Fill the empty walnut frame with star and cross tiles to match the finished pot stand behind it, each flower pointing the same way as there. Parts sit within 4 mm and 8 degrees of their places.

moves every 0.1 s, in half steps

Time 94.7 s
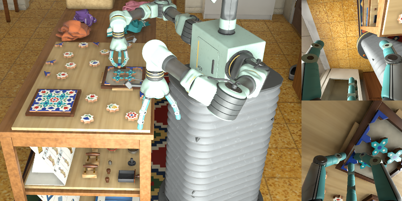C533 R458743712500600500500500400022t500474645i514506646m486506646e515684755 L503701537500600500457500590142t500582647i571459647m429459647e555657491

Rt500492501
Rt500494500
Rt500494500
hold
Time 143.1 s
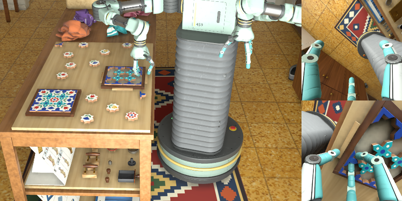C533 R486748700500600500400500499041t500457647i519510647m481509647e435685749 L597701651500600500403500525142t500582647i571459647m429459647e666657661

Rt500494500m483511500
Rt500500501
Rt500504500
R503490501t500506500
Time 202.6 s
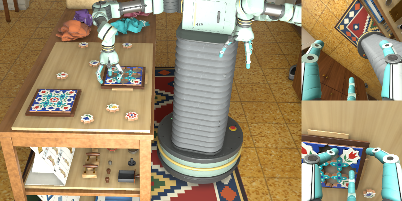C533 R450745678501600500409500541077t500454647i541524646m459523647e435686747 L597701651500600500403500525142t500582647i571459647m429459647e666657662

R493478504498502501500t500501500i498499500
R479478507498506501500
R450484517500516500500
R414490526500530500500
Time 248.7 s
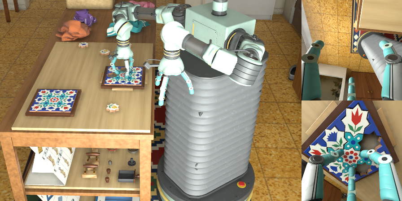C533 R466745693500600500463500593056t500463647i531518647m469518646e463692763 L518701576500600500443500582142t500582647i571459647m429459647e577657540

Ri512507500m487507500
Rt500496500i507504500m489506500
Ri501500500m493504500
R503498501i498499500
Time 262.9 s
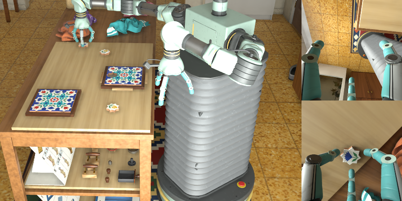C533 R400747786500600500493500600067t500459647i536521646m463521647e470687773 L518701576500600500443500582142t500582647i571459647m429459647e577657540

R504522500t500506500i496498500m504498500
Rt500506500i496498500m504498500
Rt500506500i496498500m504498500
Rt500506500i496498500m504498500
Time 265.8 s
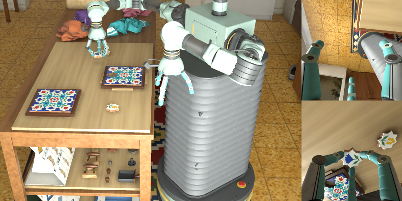C533 R429739734500600501587500550047t500470647i527516646m472516646e479682783 L518701576500600500443500582142t500582647i571459647m429459647e577657540

R584500348498596501500e443538445
R582502349497594499500e437548430
R579504356497590499500e433550419
R572508369499582498500
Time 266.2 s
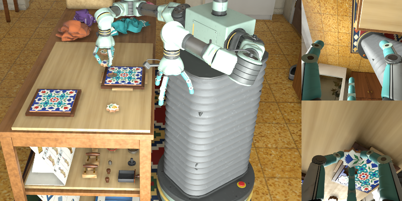C533 R444739707500600500600500494047t500470647i527516646m472516646e470689773 L518701576500600500443500582142t500582647i571459647m429459647e577657540

R563514388500570500500
R550518414500554500500
R535522441500538500500
R522520466499522498500
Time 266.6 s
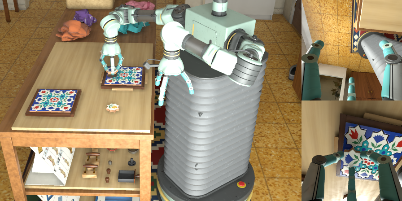C533 R451742693500600501593500464047t500470647i527516646m472516646e462697761 L518701575500600500443500582142t500582647i571459647m429459647e577657540

hold
hold
R502502499
R502502499i496495499m505493498
hold
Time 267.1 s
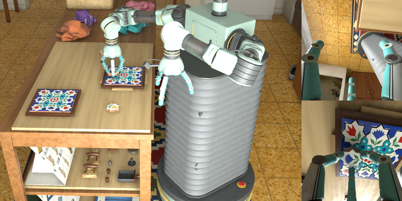C533 R452743692501600500592500462047t500470647i528516646m472516646e462698760 L518701576500600500443500582142t500582647i571459647m429459647e577657540

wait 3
R501502502
hold
hold
R501500502
R501500502501502502500
hold
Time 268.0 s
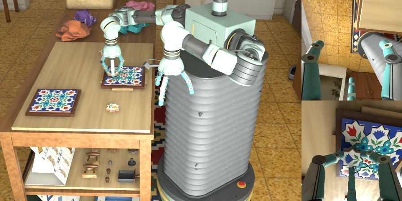C533 R452743692501600500592500462047t500470647i527516646m472516646e462698760 L518701576500600500443500582142t500582647i571459647m429459647e577657540

hold
hold
Ri497494498
hold
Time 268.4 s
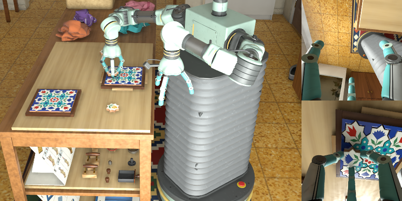C533 R452743692500600501592500461047t500470647i528516646m472516646e462698760 L518701576500600500443500582142t500582647i571459647m429459647e577657540

hold
R502502499498504501500
R500504500498508501500
R500508500
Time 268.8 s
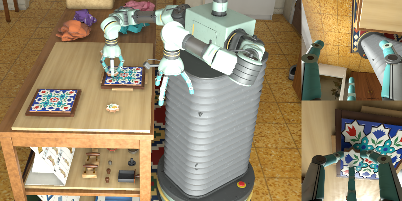C533 R451743692500600500591500459047t500470647i528516646m472516646e462698760 L518701576500600500443500582142t500582647i571459647m429459647e577657540

R501512502
R501512502
hold
hold
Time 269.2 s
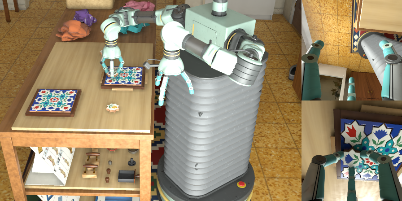C533 R451745692500600500591500458047t500470647i528516646m472516646e462699760 L518701576500600500443500582142t500582647i571459647m429459647e577657540

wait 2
R503502501t500504499i498497499m502497499
Rt500501500i499500500m501500500
Rt500499500i501501500m499501500
Rt500497500i503501500m497501500
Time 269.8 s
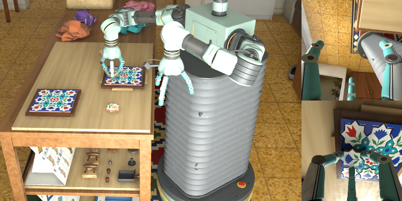C533 R451745692500600500591500458049t500469647i528517646m472517647e462699760 L518701576500600500443500582142t500582647i571459647m429459647e577657540

Rt500496500i504501500m496501500
Rt500490500i507504500m492504500
Rt500481499i513508500m484509500
Rt500477499i519511500m475514499
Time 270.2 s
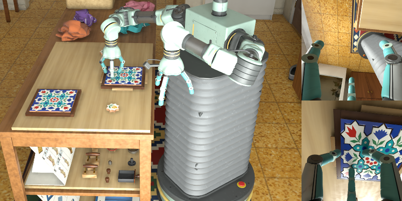C533 R451745692500600500591500458062t500461647i534519646m466519646e462699760 L518701576500600500443500582142t500582647i571459647m429459647e577657540

Rt500476500i527516500m468519497
Rt500476500i533520497m467520495
Rt500479500i533520493m481511498
R502502499500500500500t500488500i516509497m494503501
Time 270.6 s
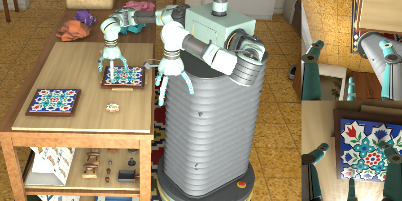C533 R451745692500600500591500458142t500425647i573542644m426543644e462699760 L518701576500600500443500582142t500582647i571459647m429459647e577657540

Rt500494500i500500501m502499503
Rt500495499i493496504
Rt500498499i494496503m502499501
Rt500499500
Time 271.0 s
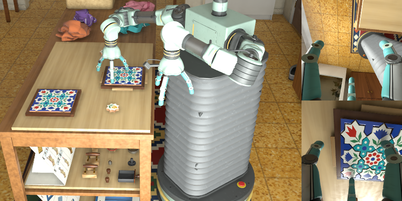C533 R451745692500600500591500458142t500418646i573542646m428542646e462699760 L518701576500600500443500582142t500582647i571459647m429459647e577657540

R503496501
R503486501
R503474501
R504464502
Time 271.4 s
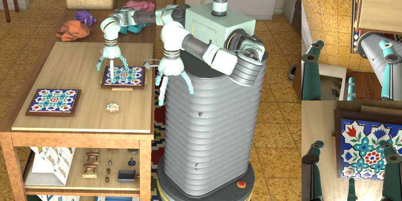C533 R451743692500600500591500458142t500418647i571541646m429541646e462698760 L518701576500600500443500582142t500582647i571459647m429459647e577657540

R505444509
R507420524
R511398547
R516390576
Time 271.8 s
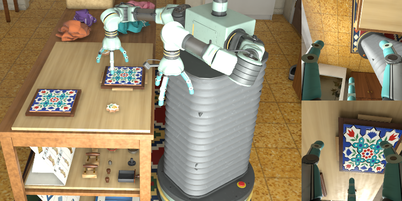C533 R452732695500600500591500458142t500418647i571541646m429541646e462692762 L518701575500600500443500582142t500582647i571459647m429459647e577657540

R520402599
R524426615
R523454613
R522478603
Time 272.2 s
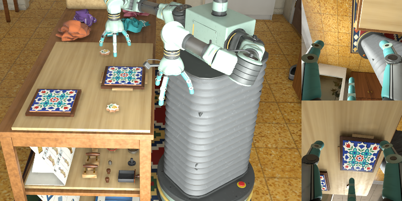C533 R455718712500600500591500458142t500418647i571541646m429541646e472682776 L518701576500600500443500582142t500582647i571459647m429459647e577657540

R518492580
R514498557
R510500533
R505502518
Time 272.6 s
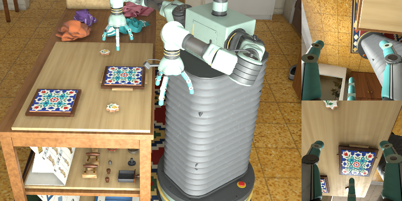C533 R457716723500600500591500458142t500418647i571541646m429541646e482677786 L518701576500600500443500582142t500582647i571459647m429459647e577657540

hold
hold
hold
hold
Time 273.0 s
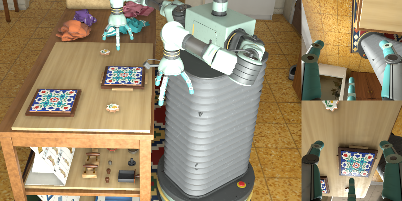C533 R457717724500600500591500458142t500418647i571541646m429541646e483677787 L518701576500600500443500582142t500582647i571459647m429459647e577657540

hold
hold
hold
hold
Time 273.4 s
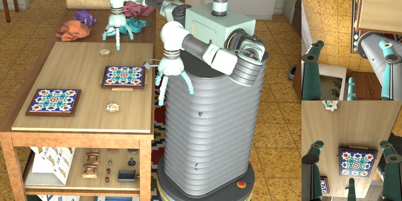C533 R457717724500600500591500458142t500418647i571541646m429541646e483677786 L518701576500600500443500582142t500582647i571459647m429459647e577657540

hold
hold
hold
hold
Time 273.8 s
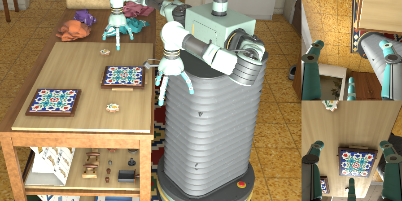C533 R457717724500600500591500458142t500418647i571541646m429541646e483677786 L518701576500600500443500582142t500582647i571459647m429459647e577657540

done
